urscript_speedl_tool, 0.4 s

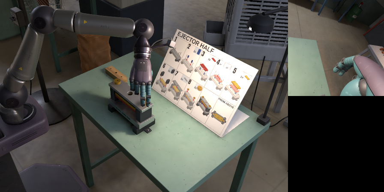R 7 718 863, 0 100 -2, -4 -2 -100, 70, tips 14 4 125, 24 89 126, 7 90 125, -10 40 66, -22 40 59. Base. Camera 918, 0 64 77, 100 0 0

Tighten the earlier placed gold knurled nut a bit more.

speedl(in_tool([0.009, 0.048, -0.012, 0.00, 0.00, 0.00]), a=5)
rq_move(68)
set_thumb([0.000, 0.000, 0.000])
set_index([0.000, 0.000, 0.000])
set_middle([0.000, 0.000, 0.000])
set_ring([0.000, 0.000, 0.000])
set_little([0.000, 0.000, 0.000])
set_base([0.000, 0.000, 0.000])
